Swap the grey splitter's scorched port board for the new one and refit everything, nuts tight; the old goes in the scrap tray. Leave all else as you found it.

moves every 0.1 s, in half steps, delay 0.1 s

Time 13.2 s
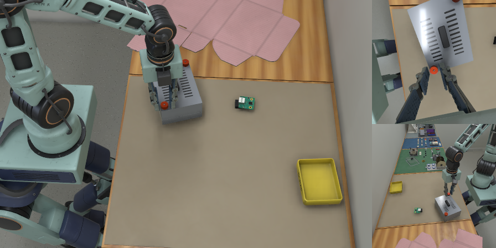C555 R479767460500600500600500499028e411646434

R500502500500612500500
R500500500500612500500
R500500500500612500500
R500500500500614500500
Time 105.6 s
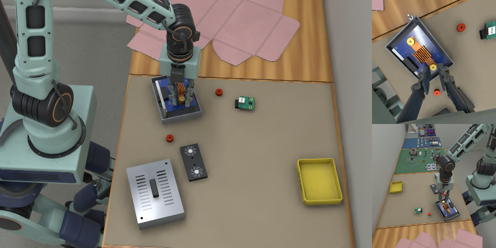C555 R490774468500600500593500464021e423649452

hold
R502500499500466500500
R506500498500412500500e505500504
R508500497500388500500
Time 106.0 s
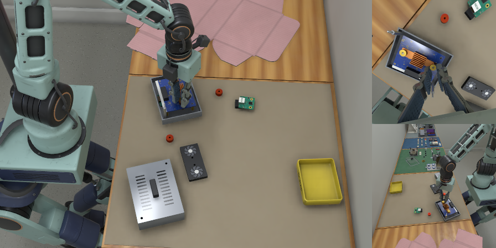C555 R490774468500600500596500471014e423649452

R507500500500384500500
R508500501500384500500
R507500502500384500500
R506500505499384498500
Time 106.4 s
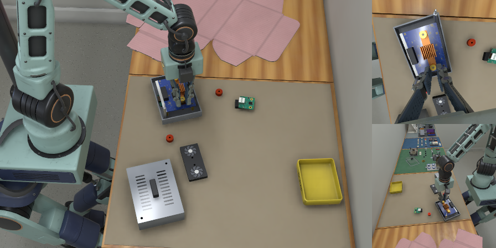C555 R491774468500600500589500545014e425649452

R506500505499390498500
R502500503500426500500
R501500502500470500510
R499500498500534500507e495500506
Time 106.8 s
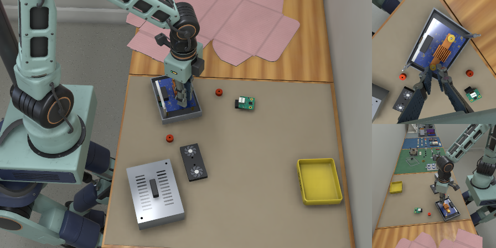C555 R492774469500600500543500590015e426649451

R496500495500588500500
R494500495500610500500
R494500495502616499500
R493500498502616499500
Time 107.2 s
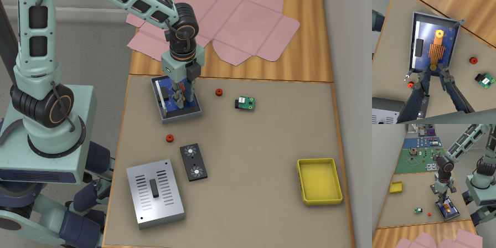C555 R491774468500600500593500537022e424649452

R492500499500616500500e493500508
R491500502501618502500
R492500503501610502478
R496500501500576500500
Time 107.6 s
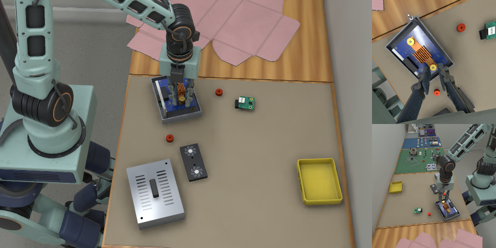C555 R489774468500600501589500455019e423648452

hold
R502500499500466500500
R506500498500412500500
R507500500498388501500
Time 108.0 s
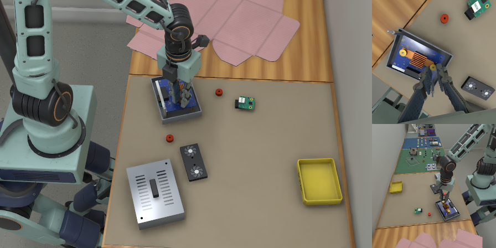C555 R490774468500600500596500471014e423648452

R507500500498384501500
R508500501500384500500
R507500502500384500500e505502504
R506500505500384500500
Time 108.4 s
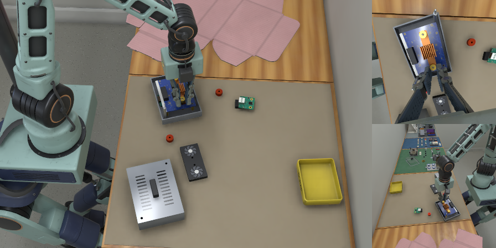C555 R491774468500600500589500545014e425649452

R505500506500390500500
R502500503500424500500
R501500502500470500510
R499500498500534500507
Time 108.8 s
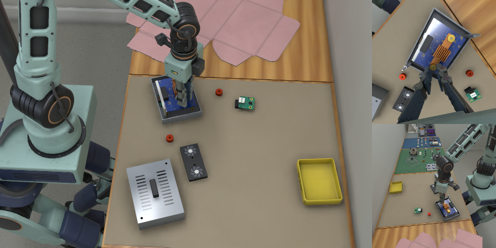C555 R492774469500600500543500590014e426649452

R496500495502588499500
R494500495502612499500
R494500495500616500500e490500507
R493500498500616500500
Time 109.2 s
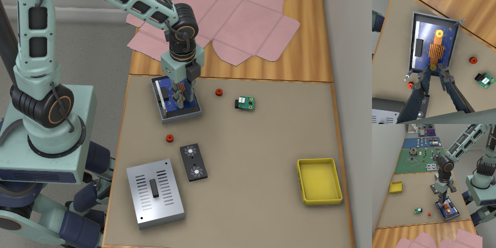C555 R491774468500600500588500547022e424649452

R493500500500614500500
R493500500500616500500
R492500503501610502478
R496500501500574500500
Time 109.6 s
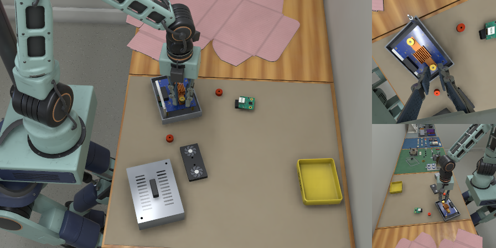C555 R490774468500600500593500464022e423648452

hold
R502500499500466500500
R505500496500412500500
R508500497500390500500e506502505
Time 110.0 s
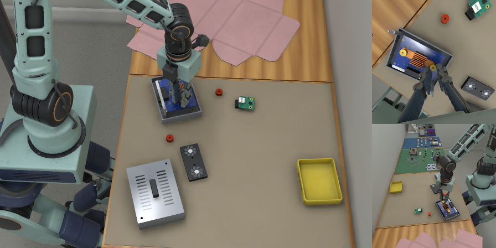C555 R490774468500600500592500462015e423648451

R509500498498386501500
R508500501497382500500
R508500504500382500500
R506500505500384500500
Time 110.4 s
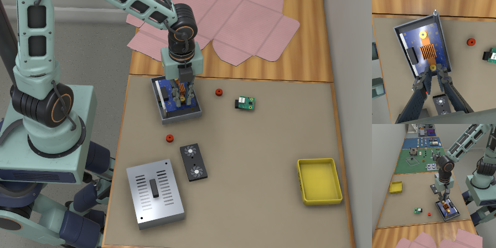C555 R491774468500600500589500546014e425649452

R506500505500392500500
R504500505502424499500
R501500502502462499500
R501500502500486500500
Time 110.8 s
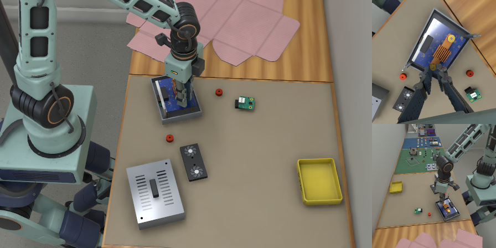C555 R492774469500600500542500591014e426649451

hold
hold
R498500497502548499510
R496500495502598499507e491500504
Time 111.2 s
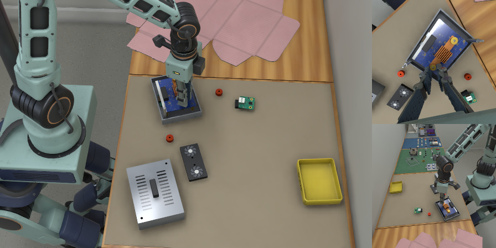C555 R492774469500600500551500586015e426649451

R494500495500614500500
R492500496498616501500
R494500495500616500500
R493500498500618500500
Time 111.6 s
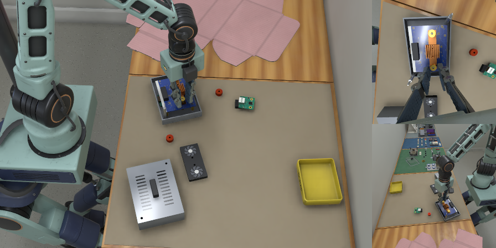C555 R491774468500600500596500528022e424649452

R492500503500616500500
R492500503500610500478e494500509
R494500502500576500500
hold
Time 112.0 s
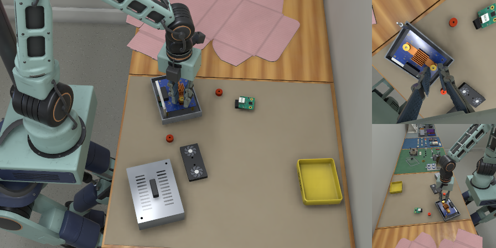C555 R489774468500600500586500449015e422648453

R502500499501466502500
R506500498500412500500
R508500497500388500500
R507500500500384500500
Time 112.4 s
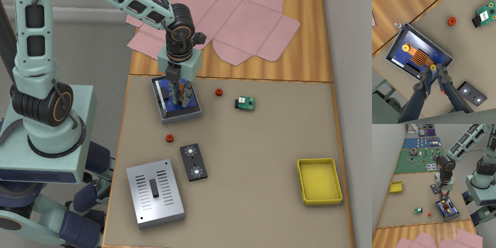C555 R490774468500600500598500482014e424648452

R508500501499384498500
R507500502499384498500
R508500504500382500500
R506500505500390500500
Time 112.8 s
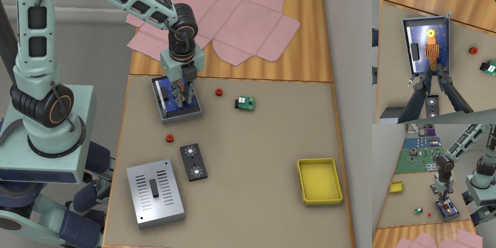C555 R491774469500600500577500564014e426649451

R504500505499424498500e501502504
R501500502499470498510
R499500498500534500507
R496500495500588500500
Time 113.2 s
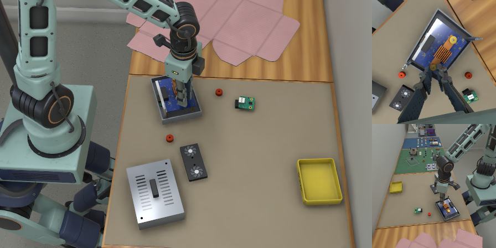C555 R492774469500600500545500589017e425649452

R494500495500612500500
R494500495500616500500
R493502498500616500500
R493502500500616500500e490500507
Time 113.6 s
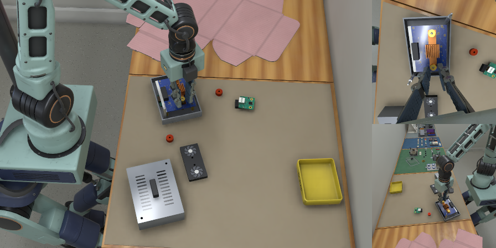C555 R491774468500600500596500528022e424649452

R493500500500616500500
R492500503500610500478
R496500501500576500500
hold
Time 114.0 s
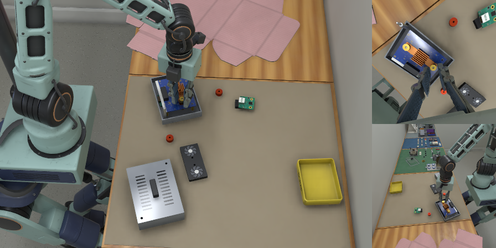C555 R489774468500600500586500449019e423649452

R502500499500466500500
R506500498500412500500
R507498500500388500500
R507498500500384500500
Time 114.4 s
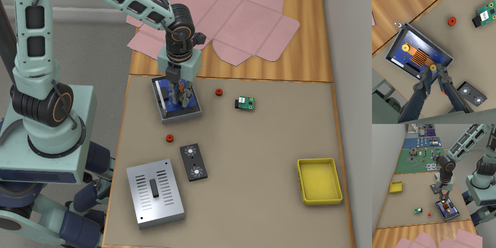C555 R490774468500600500598500482014e424649452

R508498501500384500500e505500504
R508498504500382500500
R506498505499384498500
R505500504500392500500
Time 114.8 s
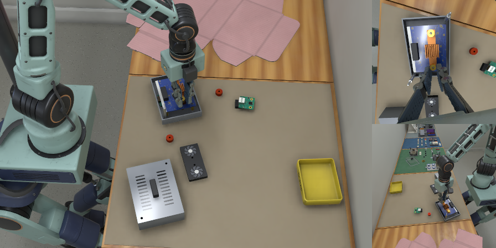C555 R492774469500600500577500564014e425649452

R502500503500424500500
R501500502500462500500
R500500500502486499500
hold
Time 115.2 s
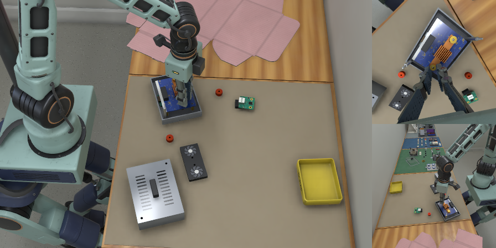C555 R492774469500600500539500592014e426649451

hold
R500496500
R500492500
hold
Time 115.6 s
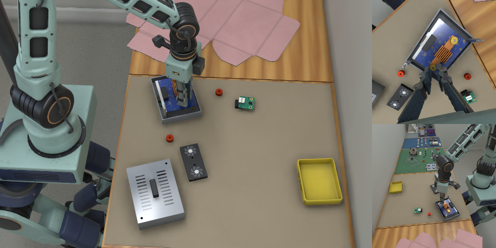C555 R492773469500600500539500592014e425649451

hold
hold
R502484499500502500500
R502472496500506500500
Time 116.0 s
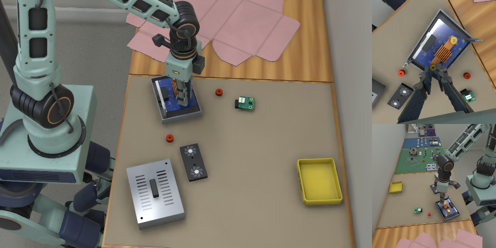C555 R492772469500600500539500592014e425648450

R503476480500522500500
R504492465498542501500
R506512451500558500500
R509528444500566500500
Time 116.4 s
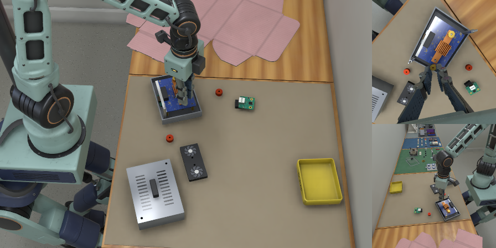C555 R493769464500600500558500581014e423648447

R509536441500568500500e521506522
R510538446500564500500
R507542452500556500500
R506544458497548500500
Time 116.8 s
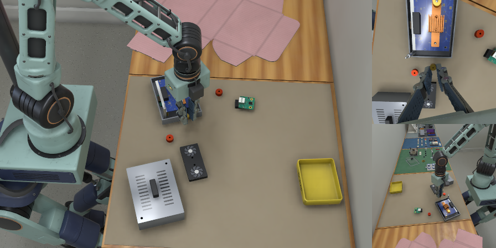C555 R495778450500600501592500539014e430650452

R502536476497530500500
R501526492
R500512497500502500500
R500504500
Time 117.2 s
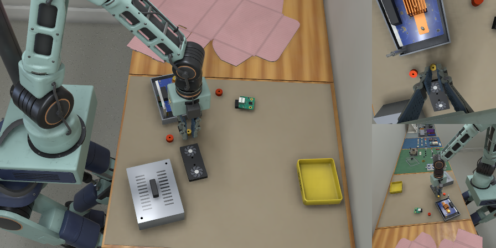C555 R496784447500600500596500526014e434651455

hold
hold
R498502501500498500510
R498502501500498500507
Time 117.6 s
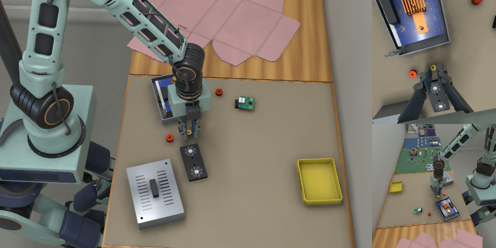C555 R495784447500600500596500526016e434651455

R500500500500500500500
hold
hold
hold
R499482506500502500500
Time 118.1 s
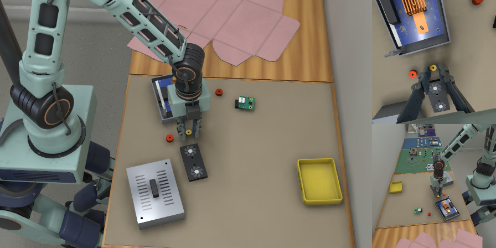C555 R495784447500600500597500526022e434651455

R497462512500506500500
R494450532500518500500
R489452553500532500500
R486456565500538500500
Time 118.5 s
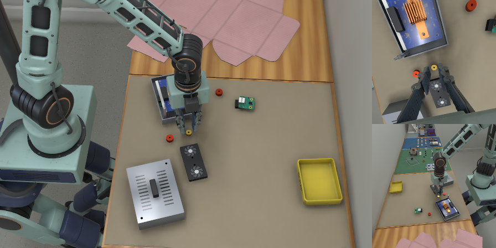C555 R494776452500600500599500517022e426649450

R485460571501540502500
R486468572501544502500
R484476573500544500500
R484484573500546500500
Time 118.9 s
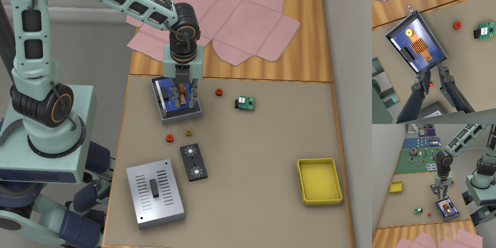C555 R491767469500600499598500482022e421648448

R483492575503546500500
R484500576503546500500
R486500572501542502500e497506537
R489504555501534502500e496506535
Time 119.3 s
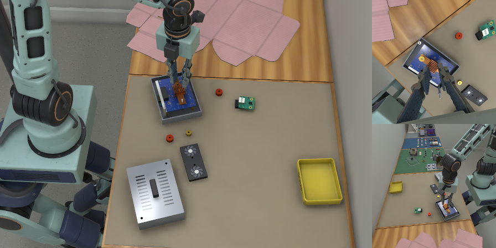C555 R488766484500600500589500454022e421648454

R491504539502524499500
R496504518502512499500
hold
hold
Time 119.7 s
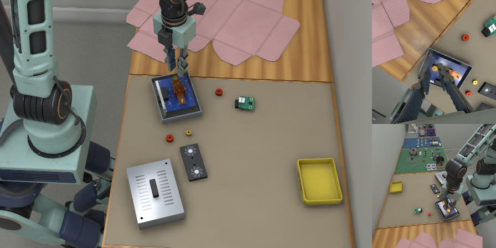C555 R486767491500600500581500441022e420649457

hold
R499520498
R500540497500502500500
R500540497
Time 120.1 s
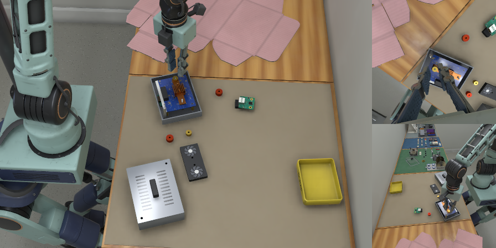C555 R486771490500600500580500441022e422650460

R500524500500500500500
R500512500
R500504500
hold
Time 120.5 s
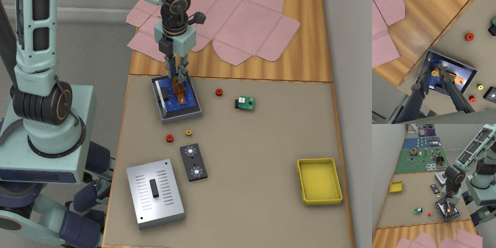C555 R486775490500600500580500441022e423651462

R500498500500500500478
R500500500
hold
hold
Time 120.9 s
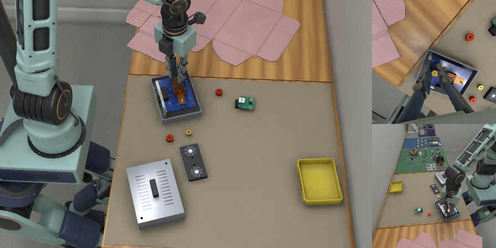C555 R486775490500600500580500441016e423651462

hold
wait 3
R500504500
R500506500500498500500
R498506501500484500500
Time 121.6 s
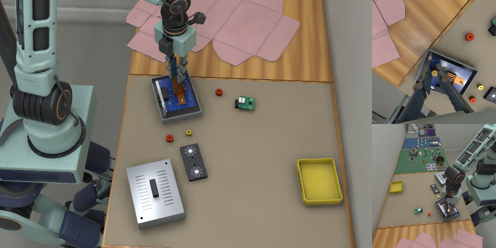C555 R486775490500600500581500441015e423651462

R498508501500468500500
R497508502500452500500
R496508501500444500500
R496508501500462500500
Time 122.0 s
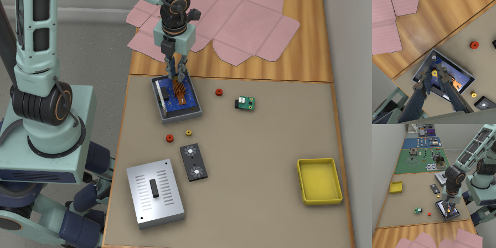C555 R486775491500600500595500469015e423650461

R498508501500486500500
hold
hold
R497506500500462500500
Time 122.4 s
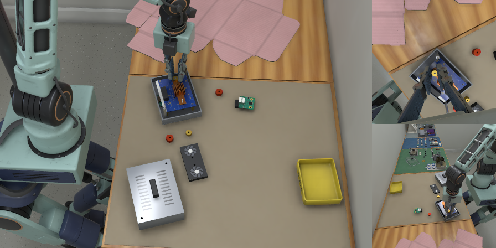C555 R486775491500600500597500474015e423650460

R494506499500424500500
R493504500500410500500
R493504498500408500500e499498496
R493502498500408500500
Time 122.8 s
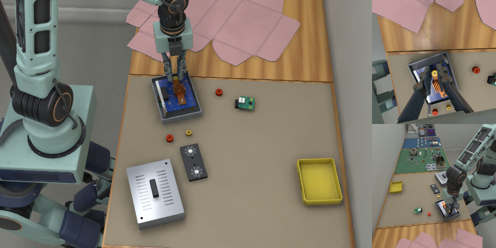C555 R484775491500600500594500534015e424650458

R493502498500408500500
R495500496500410500500
R496500495500414500500
R498500497500438500500
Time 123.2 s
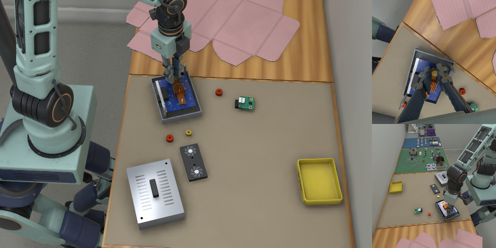C555 R483775490500600500547500588015e424649456

R499500498500476500510
R501500502500536500506
R504500505500588500500
R506500505500610500500
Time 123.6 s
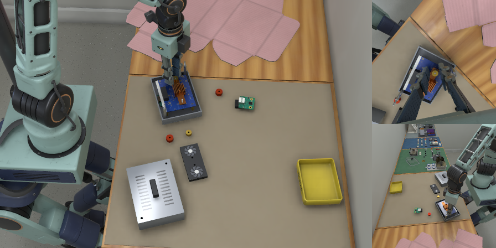C555 R484775490500600500568500573021e424649456

R506500505500614500500e496504518
R507500502500616500500e495504521
R507500502500618500500
R509500498500616500500
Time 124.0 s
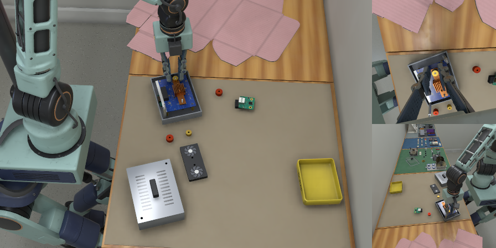C555 R485775491500600500600500495021e423650460

R508500497500608500479
R504500499500574500500
hold
R498500501500466500500e497500500
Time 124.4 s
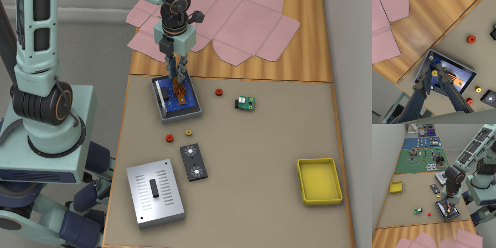C555 R486775490500600500583500444015e423650461

R494500502500412500500
R491500502500388500500
R492500499500384500500
R492500499500384500500
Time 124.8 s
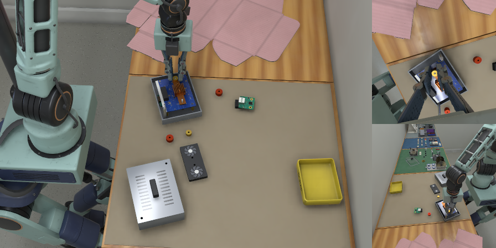C555 R485775491500600500599500515015e424650458

R492500496500384500500
R494500495500384500500
R495500494500390500500
R496500495500424500500
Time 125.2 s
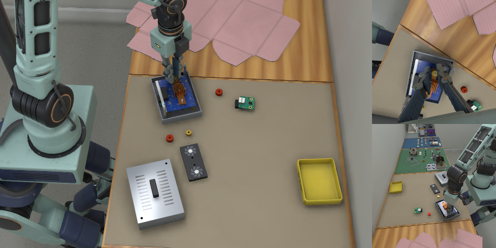C555 R483775490500600500554500584015e424649455

R499500498500470500510
R501500502500534500507e497502512
R504500505500588500500
R505500506500612500500
